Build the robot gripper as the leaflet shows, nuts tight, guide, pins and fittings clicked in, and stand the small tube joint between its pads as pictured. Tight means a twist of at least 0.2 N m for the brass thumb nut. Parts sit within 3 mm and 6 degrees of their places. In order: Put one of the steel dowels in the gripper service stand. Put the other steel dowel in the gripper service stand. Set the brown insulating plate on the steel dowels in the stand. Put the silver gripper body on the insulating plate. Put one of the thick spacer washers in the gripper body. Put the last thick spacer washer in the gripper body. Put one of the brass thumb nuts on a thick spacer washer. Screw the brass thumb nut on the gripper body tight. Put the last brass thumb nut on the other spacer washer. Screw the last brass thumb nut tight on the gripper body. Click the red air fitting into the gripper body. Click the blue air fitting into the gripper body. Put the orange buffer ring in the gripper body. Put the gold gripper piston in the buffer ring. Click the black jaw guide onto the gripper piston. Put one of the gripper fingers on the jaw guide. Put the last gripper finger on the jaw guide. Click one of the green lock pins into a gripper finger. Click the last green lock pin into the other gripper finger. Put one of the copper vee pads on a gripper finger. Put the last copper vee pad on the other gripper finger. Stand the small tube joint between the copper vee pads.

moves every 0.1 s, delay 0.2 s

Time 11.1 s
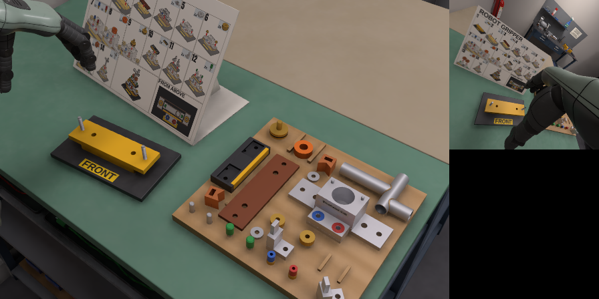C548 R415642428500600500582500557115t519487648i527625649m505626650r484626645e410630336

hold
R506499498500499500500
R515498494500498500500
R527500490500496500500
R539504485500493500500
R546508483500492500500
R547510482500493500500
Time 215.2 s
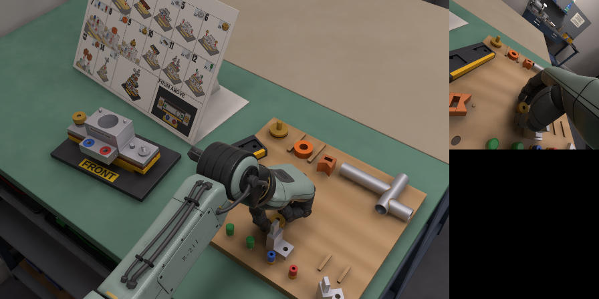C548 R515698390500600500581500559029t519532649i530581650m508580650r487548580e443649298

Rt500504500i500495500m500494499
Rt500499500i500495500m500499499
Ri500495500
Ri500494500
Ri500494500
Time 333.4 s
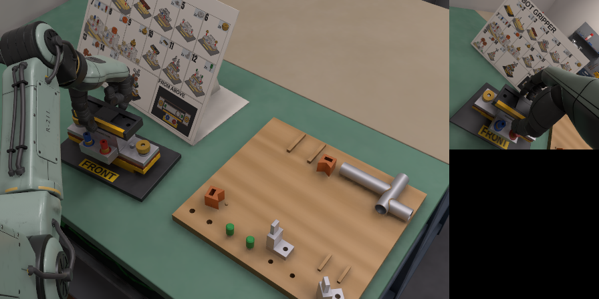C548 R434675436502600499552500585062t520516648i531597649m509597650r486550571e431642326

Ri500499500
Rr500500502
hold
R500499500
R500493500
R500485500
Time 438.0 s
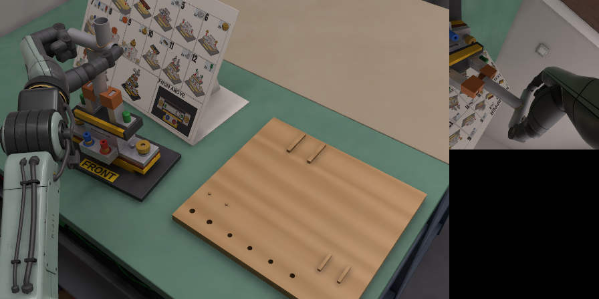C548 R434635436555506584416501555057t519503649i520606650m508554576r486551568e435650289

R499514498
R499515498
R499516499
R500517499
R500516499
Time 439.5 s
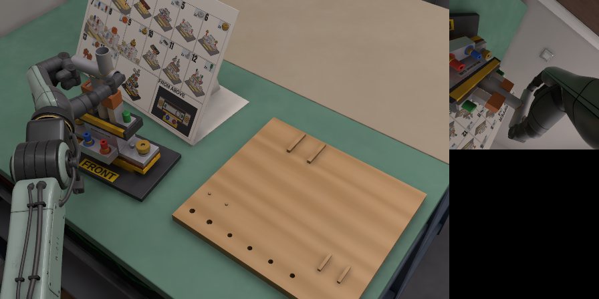C548 R434648434554506584416501554057t519504649i520606650m508554576r486551568e436650285

R500501499
hold
hold
R500499500501500499500
R500499500502500499500
R500499500503500498500
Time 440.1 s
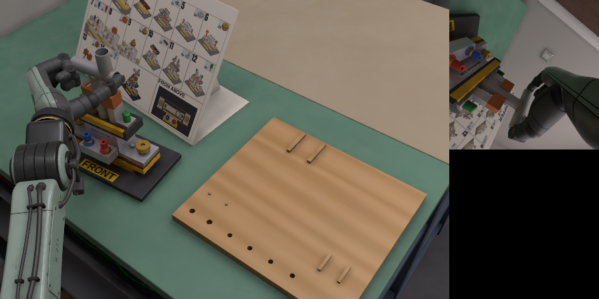C548 R434649434554506584416501554057t520504649i520606650m508554576r486551568e436650285

R501499501504500498500
R501500501504500498500
R500500501503500498500
R500500500
hold
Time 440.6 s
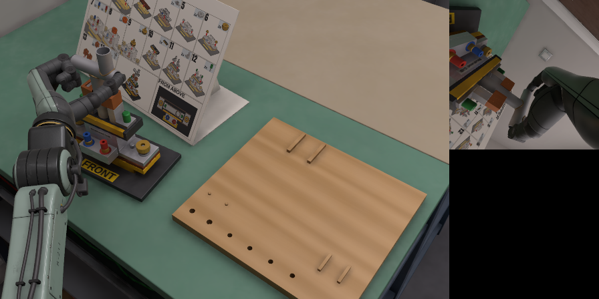C548 R434648434554499584416501554057t520504649i520606650m508554576r486551568e436650285

hold
R500499500
R500498501
R501498502
hold
hold
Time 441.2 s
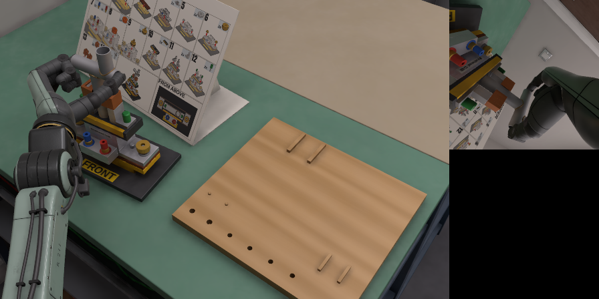C548 R434648435554498584416501554057t520504649i520606650m508554576r486551568e436650285

hold
R500499499
R499499497
R498500496
R498500496
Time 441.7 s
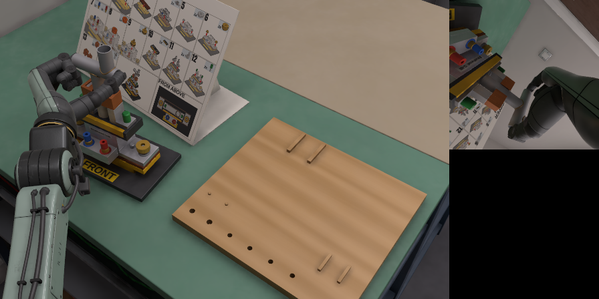C548 R434648435554498584416501554057t520504649i520606650m508554576r486551568e436650285

hold
R499500499
hold
hold
R500502499
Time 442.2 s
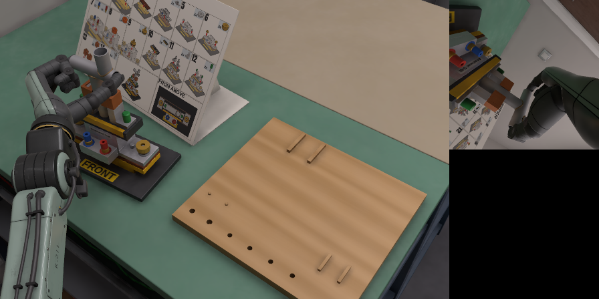C548 R433648434554498584416501554057t520504649i520606650m508554576r486551568e436650284

R500503500
R500502501
R501501501
R502501502
R502501503
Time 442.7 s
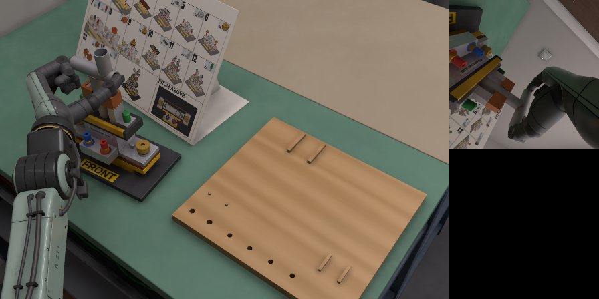C548 R433649434554497584416501554057t520504649i520606650m508554576r486551568e436650284

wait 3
Rt501519500i501483500
Rt499500500i500499500
Rt500499500i500500501
Ri500500501
Rt501501500i501499500
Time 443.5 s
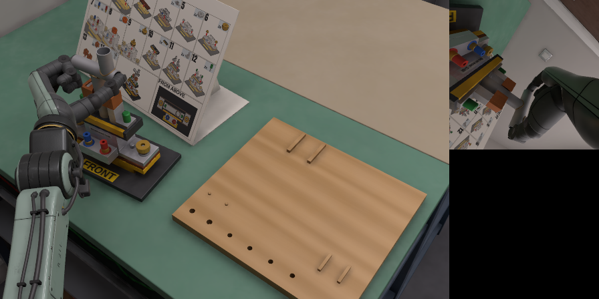C548 R434649435554498584416501554059t519502649i519607650m508554576r486551568e436650285

Rt501500500i501499500
Rt500497500i500503500m500500501r500500501
Rt500492500i500510500m500499506r500498505
Rt501488499i501510500m500500507r501499506
Rt501490499i501511498m500500507r501499507
Rt500495499i500505498m500500507r500499506
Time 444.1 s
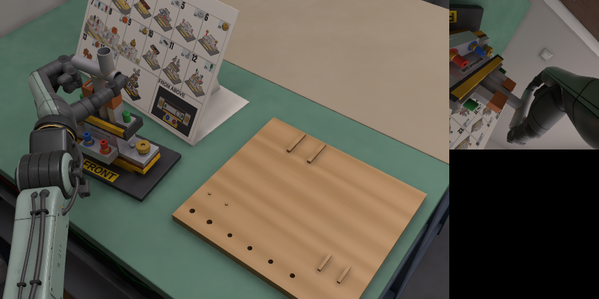C548 R434649435554498584416501554069t519496649i519615650m508553578r486551570e436650285

Rm500499506r500498505
Rr500499503
hold
Rr500500501
Ri500506498
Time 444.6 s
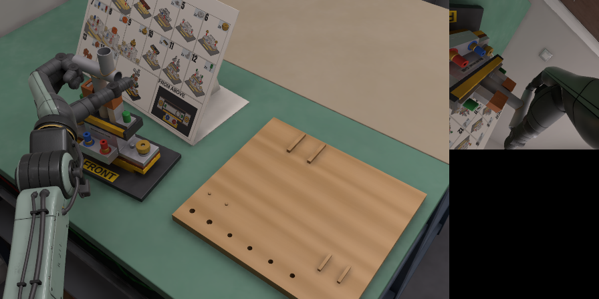C548 R434649435554498584416501554080t520487647i520620650m508552589r487548579e436650285

Ri500507498m500500501
Ri500506498
Ri500502499
hold
hold
hold
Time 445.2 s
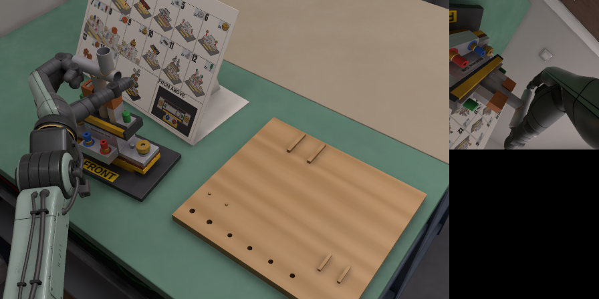C548 R434649435554498584416501554083t520487647i520626648m508552590r487548580e436650285

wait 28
R496500494499499501500
R492499488497500502500
R491499485496500502500
R491499484496500503500
R488500480494500504500
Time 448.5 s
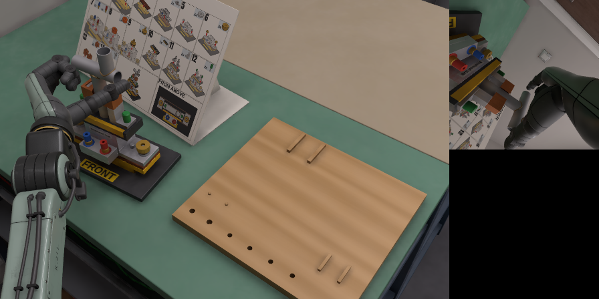C548 R432649432554500584416501554083t520487647i520625648m508552590r487548580e436650282

R485500477492500504500
R485499476492500504500
R487499479494500504500
R493499488496500503500
hold
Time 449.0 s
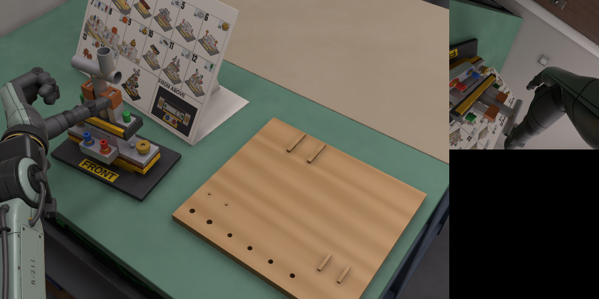C548 R425649421553514583416502554083t520487647i520625648m508552590r487548580e438649275

hold
R500500501
hold
hold
hold
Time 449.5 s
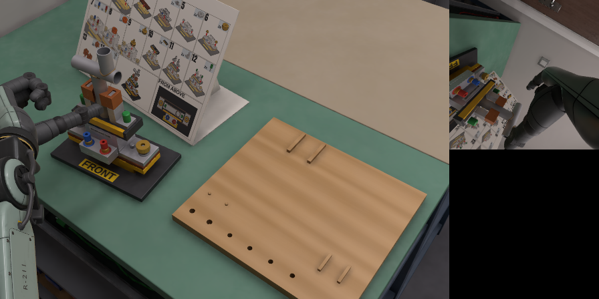C548 R423649418553519583416501554083t520487647i520625648m508552590r487548580e439649273

hold
hold
hold
hold
hold
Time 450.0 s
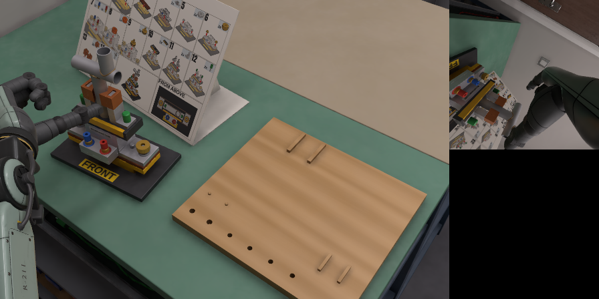C548 R423649418553518583416501554083t520487647i520625648m508552590r487548580e439649273

hold
hold
hold
hold
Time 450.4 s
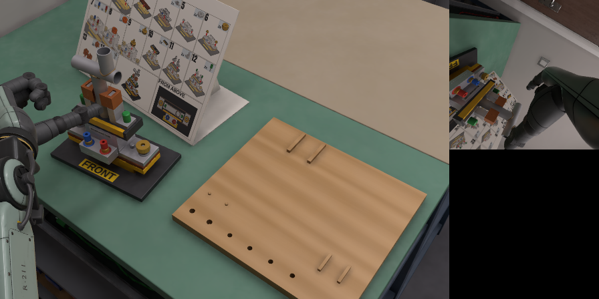C548 R423649418553518583416501554083t520487647i520625648m508552590r487548580e439649273

hold
hold
hold
hold
hold
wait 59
done
